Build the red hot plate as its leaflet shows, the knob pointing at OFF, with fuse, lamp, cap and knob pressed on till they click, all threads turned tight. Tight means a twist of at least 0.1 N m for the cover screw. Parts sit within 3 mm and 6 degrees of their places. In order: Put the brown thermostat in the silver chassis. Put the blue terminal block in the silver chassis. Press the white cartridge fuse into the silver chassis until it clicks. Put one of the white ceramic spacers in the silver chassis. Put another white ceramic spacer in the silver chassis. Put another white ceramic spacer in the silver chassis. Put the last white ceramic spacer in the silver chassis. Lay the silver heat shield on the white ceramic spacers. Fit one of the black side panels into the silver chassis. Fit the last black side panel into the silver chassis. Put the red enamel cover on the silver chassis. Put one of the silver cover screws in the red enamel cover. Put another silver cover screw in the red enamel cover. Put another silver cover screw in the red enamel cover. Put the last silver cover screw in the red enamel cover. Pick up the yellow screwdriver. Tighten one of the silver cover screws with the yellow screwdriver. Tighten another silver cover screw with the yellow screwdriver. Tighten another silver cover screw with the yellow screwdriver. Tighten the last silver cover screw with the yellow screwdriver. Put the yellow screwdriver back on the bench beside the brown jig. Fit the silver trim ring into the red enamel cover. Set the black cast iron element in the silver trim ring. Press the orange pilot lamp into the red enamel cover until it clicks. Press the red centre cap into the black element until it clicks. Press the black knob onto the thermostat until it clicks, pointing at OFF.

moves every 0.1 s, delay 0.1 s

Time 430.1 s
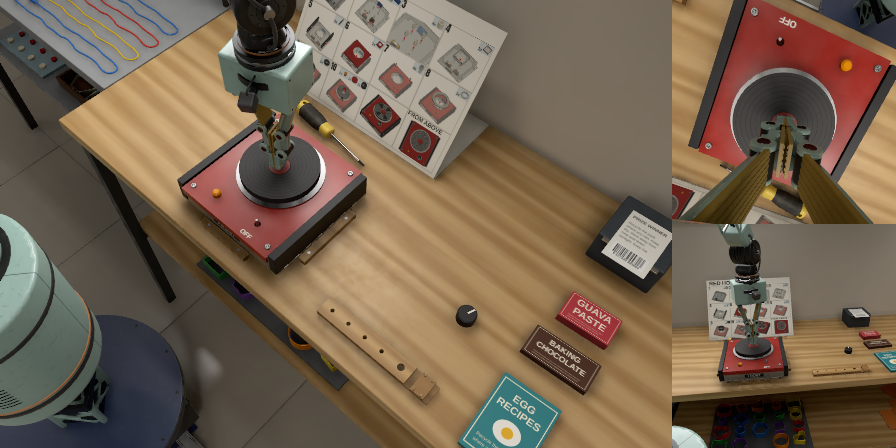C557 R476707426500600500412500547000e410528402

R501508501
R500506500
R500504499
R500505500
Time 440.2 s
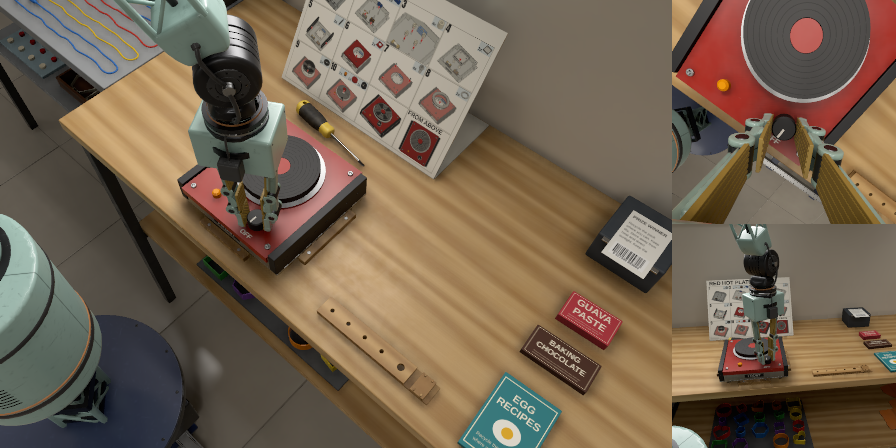C557 R467712398500600500598500479037e409526388

hold
R500498500
R500490500
R500483500
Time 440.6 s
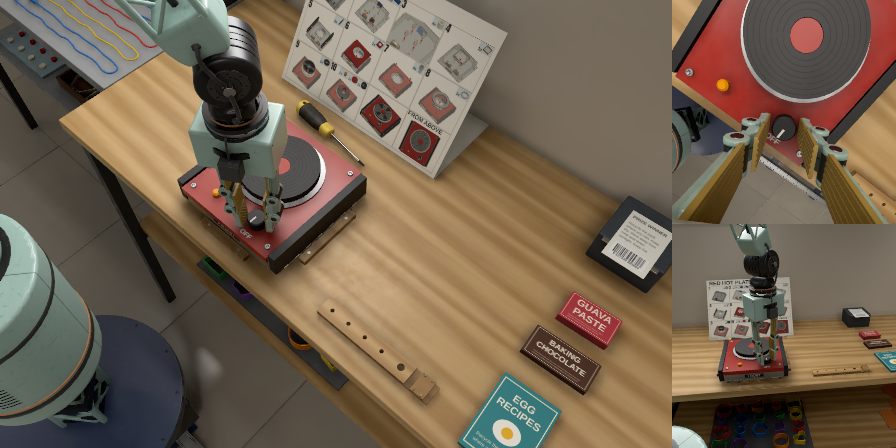C557 R467712398500600500598500479041e408526388

R499487500
R500496500
hold
hold
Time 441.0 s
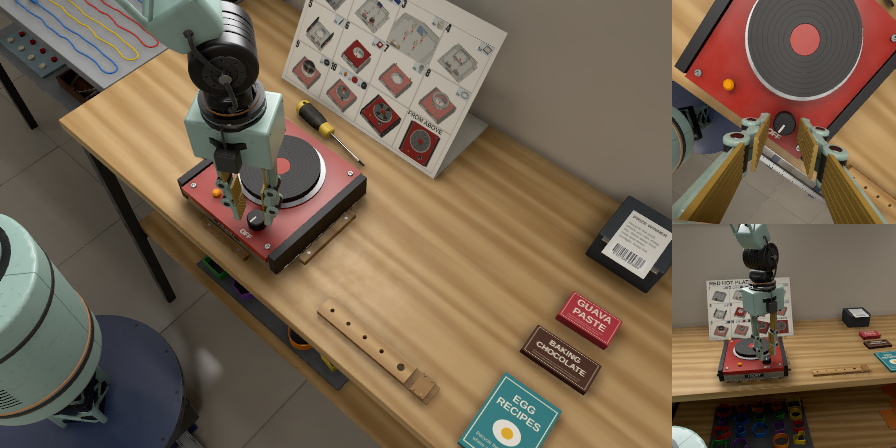C557 R467707398500600500598500479041e404524387

R500500500500500500460
hold
hold
hold
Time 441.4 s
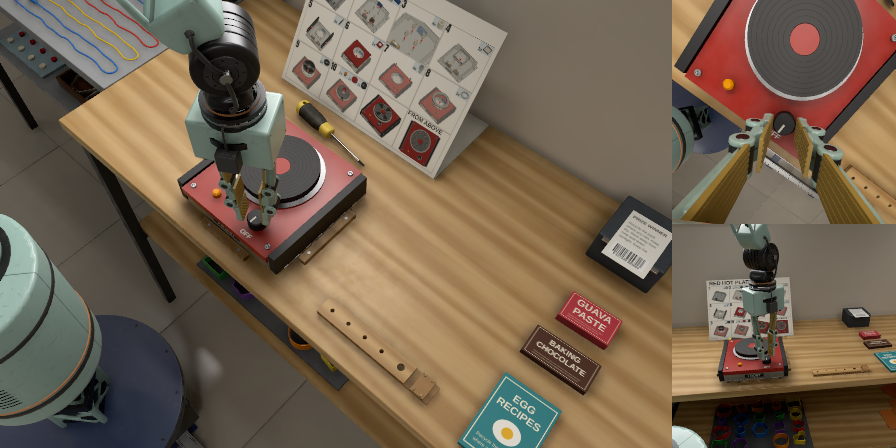C557 R467707398500600500598500479032e404524387

hold
hold
hold
R500504500
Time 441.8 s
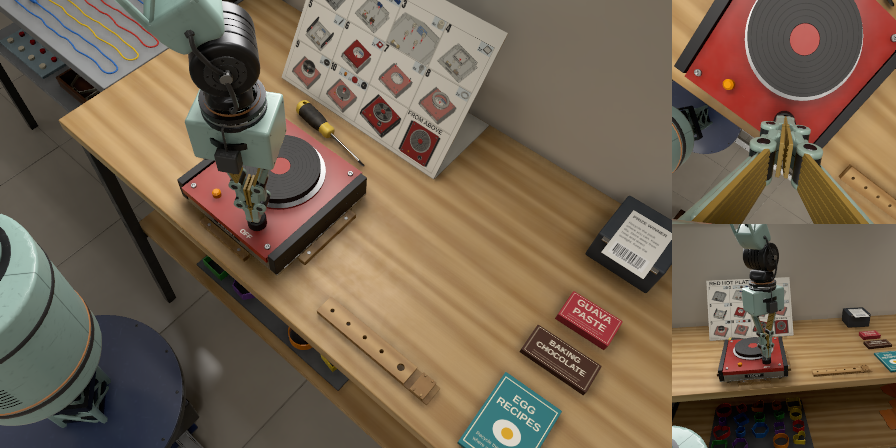C557 R467707398500600500598500479000e404524387

R500508500
R500508500
R500506500
R500507500
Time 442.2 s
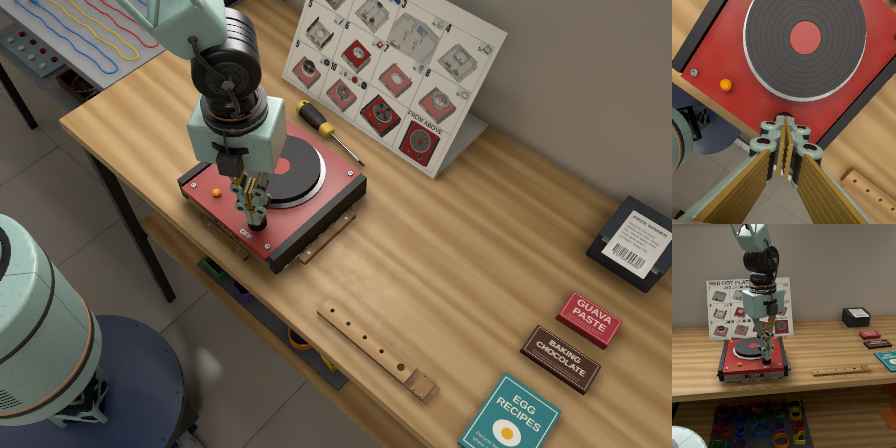C557 R467709398500600500598500479000e406525387

R500508500
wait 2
R500501500
R500494500
R500488500
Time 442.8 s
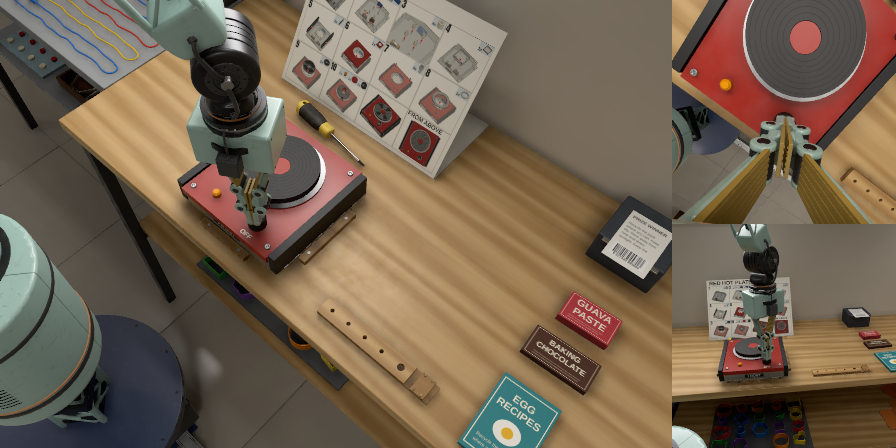C557 R468709398500600500598500479000e406525387

R500487500
R500492500
hold
hold
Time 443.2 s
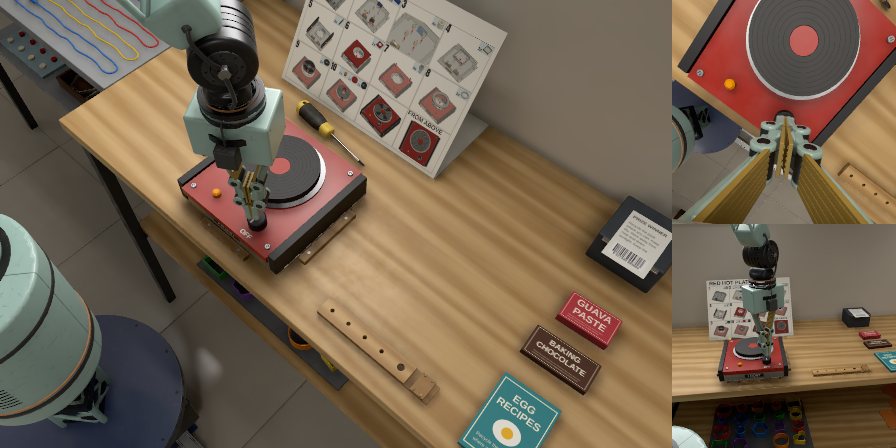C557 R467705398500600500598500479000e402523387

hold
R500488500500500500540
R500474500500500500540
R500460500500500500540
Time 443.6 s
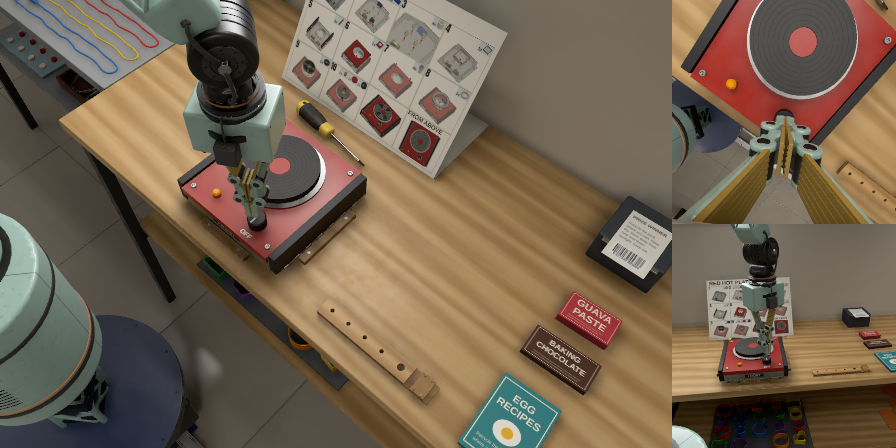C557 R468703398500600500598500479000e400522386

R500456500500500501540
R500462500500500501540
R500474500500500501540
R501488501500500501540
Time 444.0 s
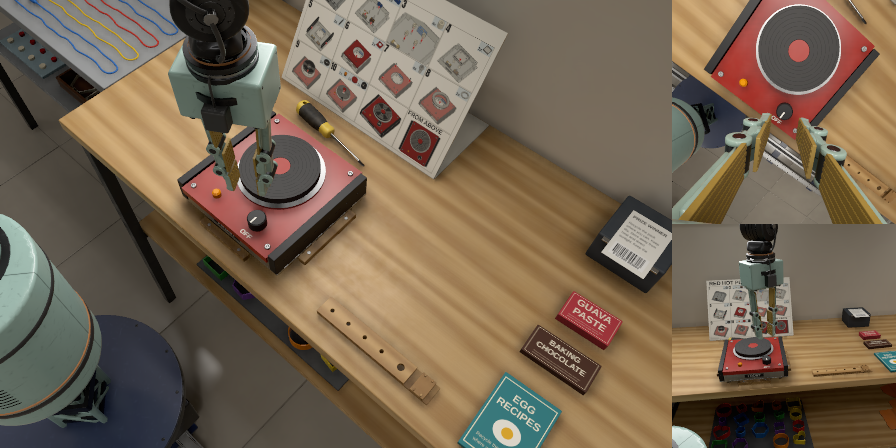C557 R467684398500600500598500479045e385517384

R499497500500500501528
R500501500
hold
hold
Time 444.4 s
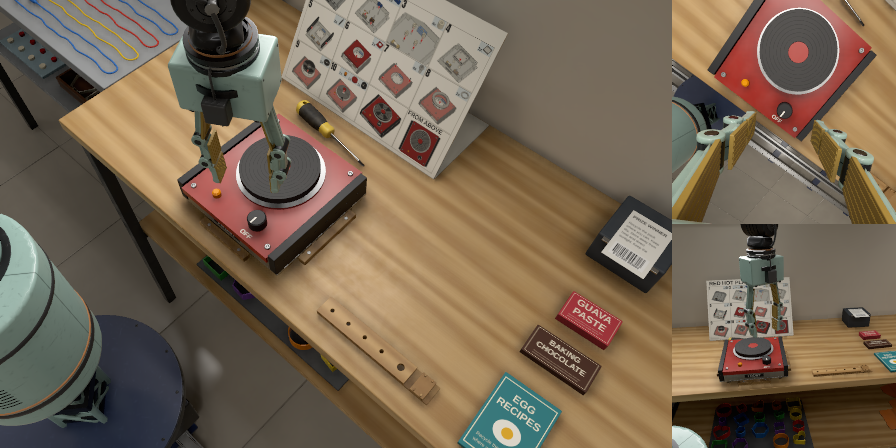C557 R467682398500600500598501479080e383516384

hold
hold
hold
hold
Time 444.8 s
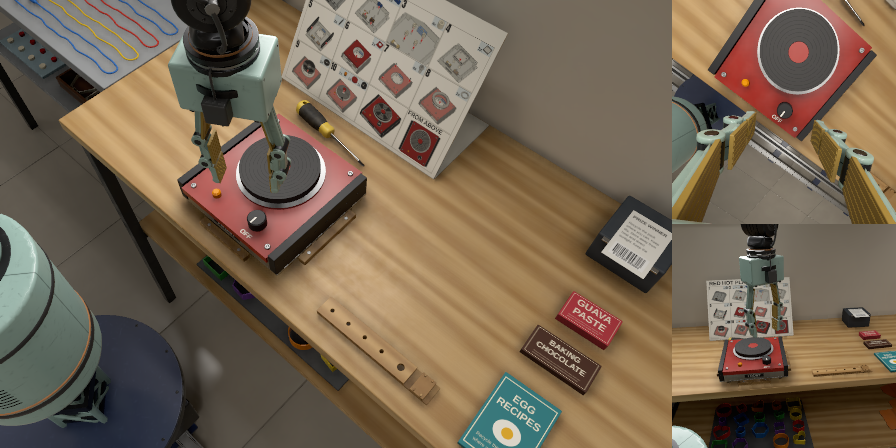C557 R467682398499600500598501479080e384516384

hold
hold
hold
hold
